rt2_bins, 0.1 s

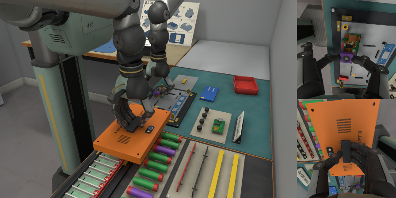R 415 -266 95, 1 1 -100, -100 0 -1, 18, tips 0 -19 145, 23 17 146, 0 17 146, -23 17 146. L 364 30 23, -1 1 -100, 100 0 -1, 22, tips 0 21 127, 23 -89 140, 0 -19 130, -23 -89 140. Base. Camera 669 -722 467, -36 79 -50, 91 41 -1

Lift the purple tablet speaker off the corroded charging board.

0 128 128 128 128 128 128 248 128 128 128 128 128 128 128 128 128 128 128 128 128 128 130 128 128 128 239 128 128 128 128 129 129 128 128 128 128 130 129 128 128 128
